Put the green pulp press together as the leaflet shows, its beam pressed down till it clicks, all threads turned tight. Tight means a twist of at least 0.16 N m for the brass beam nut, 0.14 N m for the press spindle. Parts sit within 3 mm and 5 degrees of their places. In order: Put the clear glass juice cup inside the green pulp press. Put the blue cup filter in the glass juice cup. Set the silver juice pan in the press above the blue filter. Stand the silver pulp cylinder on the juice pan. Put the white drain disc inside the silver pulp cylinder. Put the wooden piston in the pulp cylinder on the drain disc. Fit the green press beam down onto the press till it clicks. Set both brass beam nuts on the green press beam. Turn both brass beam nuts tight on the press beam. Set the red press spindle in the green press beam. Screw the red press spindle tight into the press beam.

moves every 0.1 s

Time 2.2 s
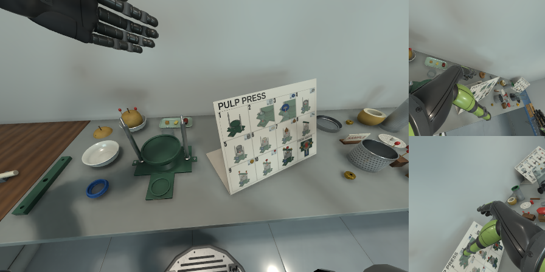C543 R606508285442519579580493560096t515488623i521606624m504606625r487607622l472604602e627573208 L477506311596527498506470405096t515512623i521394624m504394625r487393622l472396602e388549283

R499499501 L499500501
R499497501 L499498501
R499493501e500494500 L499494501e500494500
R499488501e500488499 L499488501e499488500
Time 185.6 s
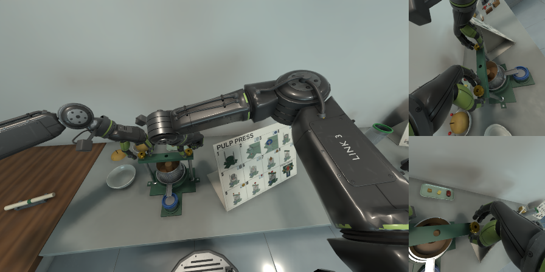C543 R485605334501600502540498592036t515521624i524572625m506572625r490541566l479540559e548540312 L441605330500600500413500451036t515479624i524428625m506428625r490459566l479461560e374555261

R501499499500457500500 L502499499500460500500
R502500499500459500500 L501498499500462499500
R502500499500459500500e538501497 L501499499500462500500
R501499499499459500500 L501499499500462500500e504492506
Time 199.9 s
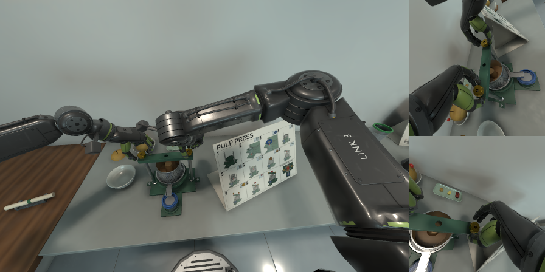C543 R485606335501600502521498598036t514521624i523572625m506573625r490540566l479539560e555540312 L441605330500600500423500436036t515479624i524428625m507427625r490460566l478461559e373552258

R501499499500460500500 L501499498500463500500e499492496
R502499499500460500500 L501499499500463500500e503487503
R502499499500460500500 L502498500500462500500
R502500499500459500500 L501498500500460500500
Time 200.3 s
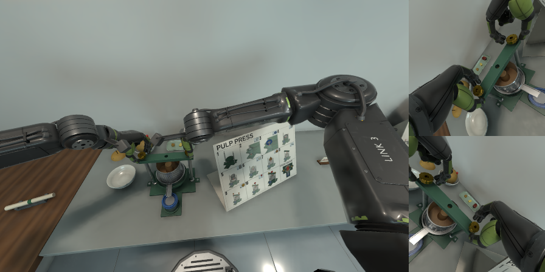C543 R485606334502600501461500592036t514521624i523572625m506573625r490540566l479539560e571542311 L441606329500600500469500405036t515479624i524428625m507427625r490460566l478461559e374548259

R501499499500457501500 L501498500500457500500
R501499499499458501500e522507495 L501499500500457500500e520490531
R501499499500461501500 L501499500500459501500
R501498500500463501500 L501498499500461501500
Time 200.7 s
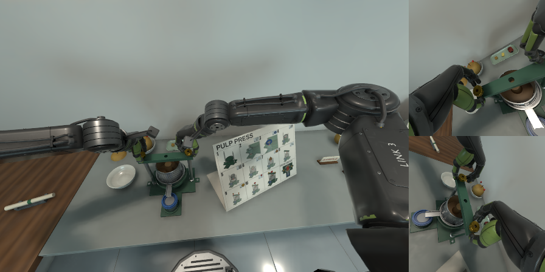C543 R485607334501600501414501551036t514521624i523572625m506573625r490540566l479539560e580545309 L441605330500600501532501405036t515479624i524428625m507427625r490460566l478461559e381544271

R500499499500463500500 L501499499500462500500e527492531
R500499499500463500500e497536505 L501500499500462500500
R501499499500462500500 L500499499500460500500
R502500499500461500500e480541507 L501499499499456500500e533490527
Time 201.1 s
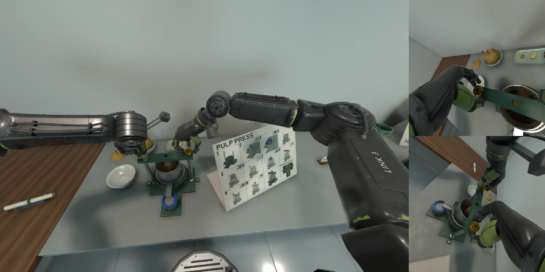C543 R485607334502600499400502498036t514521624i523572625m506573625r490540566l479539560e579557310 L441605330500600502579501439036t515479624i524428625m507427625r490460566l478461559e392542283

R500499499501459500500 L501499499499451500500e541473524
R501500499500458500500 L501499499500448501500e543470519
R500498499501460500500t501504500i500496500m500495500 L501498499500450501500t500496500i500504500m500504500e535483515
R500498498501474500500 L501498498500468500500m500505500
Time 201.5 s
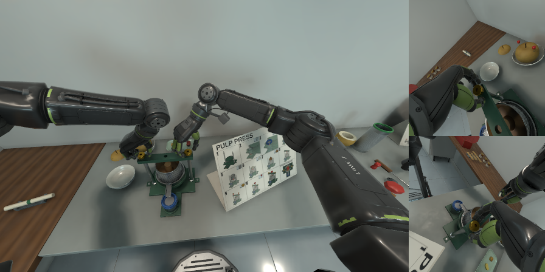C543 R485607333502600500420501441034t515522624i523571625m506572625r490540566l479539560e565565313 L441605329499600501600501509034t515478624i524429625m507428625r490460566l478461559e408532291

R500499498500490500500t500504500i500496500m500495500 L500499498500488500500t500496500i500504500
Rt500503500i500496500m500495500 Lt500497500i500504500m500505500
Rt500503500i500496500m500495500 Lt500497500i500504500m500505500
R501499499t500499500i500496500m500499500 Lt499497500i500505500m500505500
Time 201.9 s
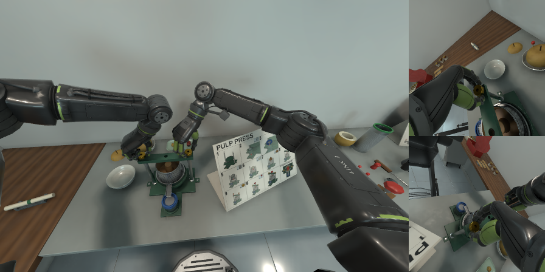C543 R485607333502600499425501434026t515526624i523566625m506566626r490540566l479539560e563565314 L441605329499600501598501520025t516474624i524433626m507434626r490460566l478461559e410533292

Rt500504499i500499499m500498498r500500499l500500499 Li499501499m500501499
Rt501510498i500497499m500495498r500500497l500500498 Lt500493498i499503499m499503498r500500498l501500498
Rt501515496i499495498m499493497l501500497 Lt501487496i499505498m499506497r500500497
Rr500500497 Li499507499r500500497l501500497
R501499499501502500500i499493499m500492498r500500497l501501497 L501498499500503500500t501488497i499508498m500507498r500500497
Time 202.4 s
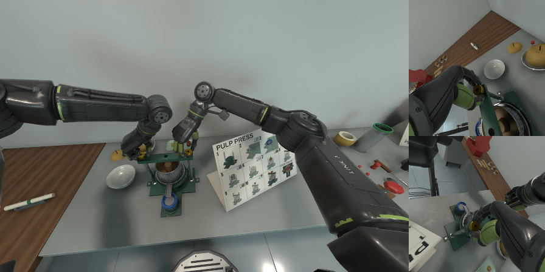C543 R485607333502600499425501434023t515528624i523566625m506566625r490540564l479539557e563565314 L441605329499600500598501519023t515472624i524434625m506434625r490460564l479461558e410533292

R501499499501516500500t502512497r500500497 L500498499500520500500r500500497l501500498
R501499499500532500500r500500497l500500498 L500499499500540499500r500500497l501500498e484492487
R501499499500540500500r500501497l500500498 L501498499501550500500r500500497l500500498
R501499499500542500500 L501498499501551500500
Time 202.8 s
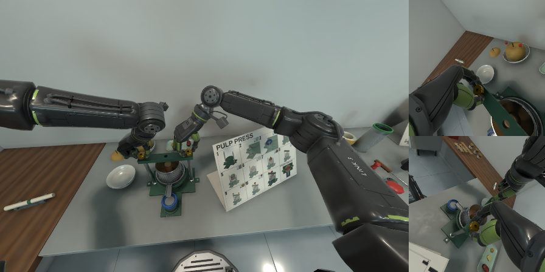C543 R485607334502600500408502461023t515527624i524566626m507565626r490540560l479540554e573565312 L441605329499600501598501479022t516472624i524435625m506435625r490460561l479461555e403530287

R501499499500541500500i499494498r500501497l500501498 L501499500500548500500i499506499r500499497l500500498e470499476
R501499499500541500500 L501499500500544500500
R502499499500541500500 L501498499500542500500
R501499499500540501500m499493497r500501499l500501499 L501499499500542500500r500499498l500499499e469508470
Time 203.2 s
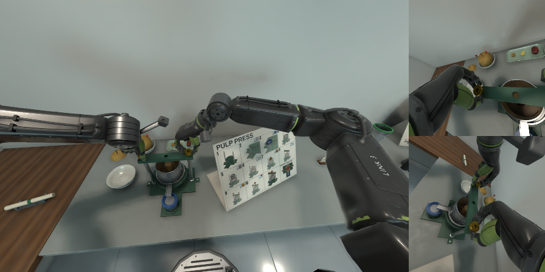C543 R485607334502600500404502529023t515527624i523566625m507565626r490541557l478541552e582559310 L441605330500600501554501416022t516472624i524435625m506435625r490459558l479461553e390531276

R501499499500541500500e497492501 L501499500500542500500
R501499499500543500500 L501499499500543500500e473513468
R501499500500545500500t501513497r499501499 L501499499500545499500t500487496r499498499l500499499
R501499500500544500500 L502499499500542499500
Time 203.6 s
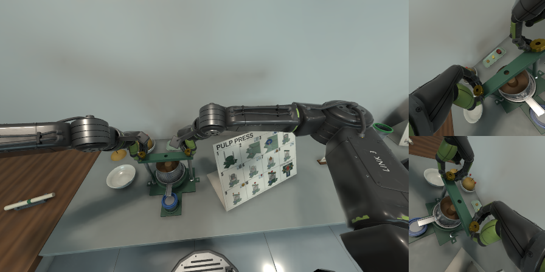C543 R485606334501600500441500581023t515527624i523566625m506565625r490542556l478542551e577555311 L441605330500600500491500400022t516473624i524435625m506435625r490458556l478459551e378536262

R501499500501540500500 L502499499500537500500e490506485
R501499500501537500500 L502499499500534500500
R501499500500537500500 L502499500501533500500e494514496
R501499500499537500500 L502499500501533500500e494525501
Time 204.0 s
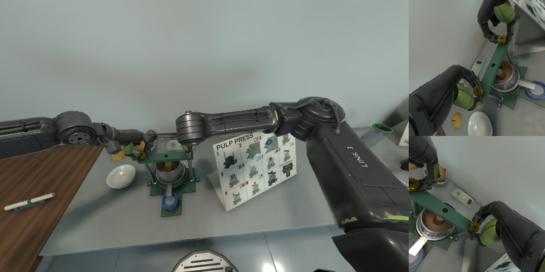C543 R485606334500600502495498600023t514526624i523565625m506564625r489542556l478542551e564554314 L441606330500600500442500419022t515473624i524436625m506436625r490457556l478459551e375541258

R501499500499536500500e464495502 L501499499500533500500e497527506
R501499500500538500500e462480498 L501499499500535500500e500527511
R501500499500545499500e455466493 L502499499500541500500e504527518
R501499500499551499500e453474491 L501499499500546500500
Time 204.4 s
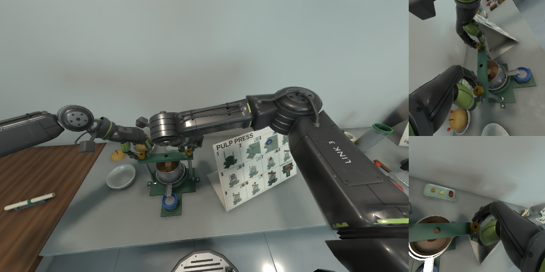C543 R485606334501600502552498585023t514526624i523565625m506564625r489542556l478542551e547546313 L441605330500600500408500461022t516473624i524435625m506436625r490457556l478459551e374552262

R501499500499554500500t503515496m500494498r500501500 L501499499500550500500
R501499500500557500500e462507493 L502499499500553500500
R502499500500558500500e462498490 L502499499500553500500
R501499499500554500500t503511497i500497499m500495498e467492488 L502499499500549500500t499491498i499505498m500504498
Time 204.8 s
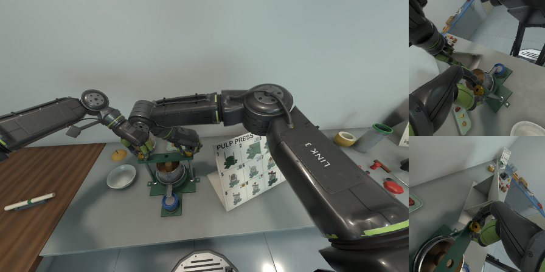C543 R486606334502600502598497519023t513526624i523564625m506565625r490543556l478542551e531545310 L441606329501600499407501536022t516472624i524435625m506435625r490457556l478459551e384556277

R501498499500534501500t501504500i500499500m500498500 L502498499500531500500t500497500i500502500m500501500
Rt500499500i500501500m500501500 L502498499500512501500t500501500i500499500m500499500
R501499499499502501500t500496500i500503500m500502500 Lt499503500i500497500m500496500
Rt500495500i500505500m500504499 Lt499504500i500495500m500495500
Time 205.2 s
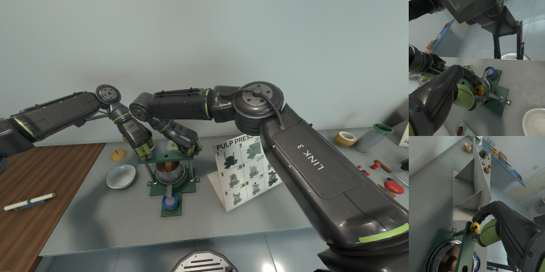C543 R486606334503600502599498489027t513525624i523566625m506567626r490543556l478542551e527544308 L441605329501600499421501561026t516475624i524433625m506434625r490457556l478459551e389556282

Rt501495500i500505500m500506499r500498503l500499501
Rt502498500i500504500r500499503l501498505 Li500496500m500496500r500501501l500501501
Rm500502500r500498506l500499504 Lr500501502l501502503
Rr500499504l500499503 Lr500502506l501502505
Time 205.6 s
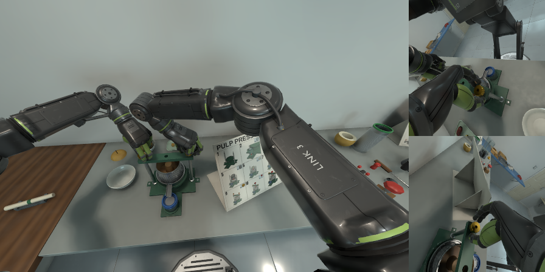C543 R486606334502600502599498489036t514521624i523571625m506573625r490542559l478540554e527544308 L441605329500600499421501561034t516478624i524429626m506429625r490458556l478459551e389555282

Rl500500502 Lt499501500r500501504
Rr500500502 Lr501503504
Rr500500502l501500502 Lr500501505l500500502
Rr500500502
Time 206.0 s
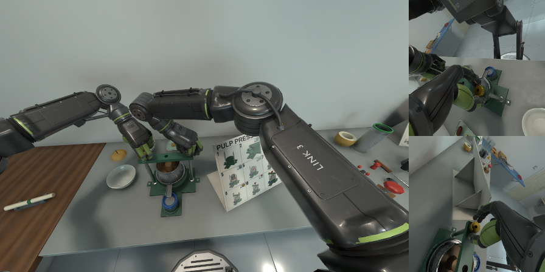C543 R485606334502600502599498489036t515521624i523572625m506572625r490541563l478540557e527544308 L441605329500600499421500561035t515478624i524428625m506428625r490461563l478461556e389555282

Rr500500502l501500502 Ll500500502
Rr500500502 Ll501500502
R502499499500496500500 L501499499500496500500
R502499499500476500500l500499501e510502504 L501499499501478500500
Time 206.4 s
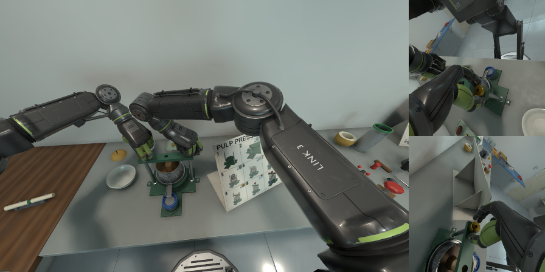C543 R486606334502600501600498492036t515521624i523572625m506572625r490541566l479540559e527544308 L441605329500600499419500559035t515478624i524428625m506428625r490460566l479461559e389556282

R502499499500455500500e522504508 L501499499501458500500l500500501
R501499498500445500500e530506510 L501499498500449500500
R501498498501444500500 L501499498500448500500
R501498499500448501500e533485503 L502498499500451500500
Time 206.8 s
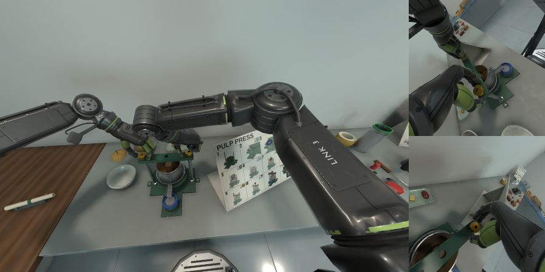C543 R486606334502600502578498562036t515521624i523572625m506572625r490541566l478539560e540545312 L441606329500600500400500493036t515478624i524428625m506428625r490460566l478461560e378555268

R502499499500451500500 L502498499500454500500e485490471
R502499499500454500500 L501498499501458500500
R501499499500458500500 L501498499501462499500
R501500499500460500500 L502499499500463499500
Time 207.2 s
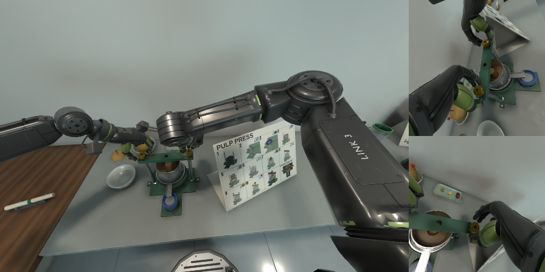C543 R485606335501600502526498596036t515521624i523572625m506572625r490541566l478539560e555540312 L441606329500600500420500440036t515478624i524428625m506428625r490460566l478461560e373551258

R501500499500461500500 L501500499499463500500e501491499
R502499499500460500500 L501499499499463500500e504486504
R502499499500459500500 L501498500500462500500
R502499499499458500500 L501498500501459501500
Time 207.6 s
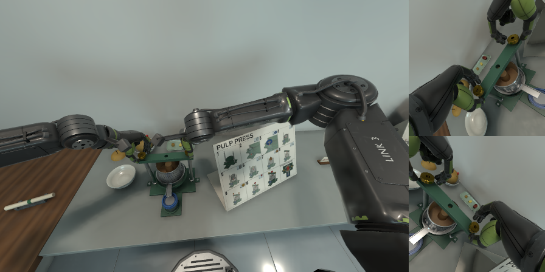C543 R485606334501600501459499591036t515521624i523572625m506572625r490541566l478539560e571542311 L441606329500600500471500404036t515478624i524428625m506428625r490460566l478461560e374546259

R501499499499457500500e529507494 L501499500500457501500
R501499499500458501500 L501499500500458500500
R501499500500461501500 L501499500500460500500e523489532
R501499500500464501500 L501499499500461500500
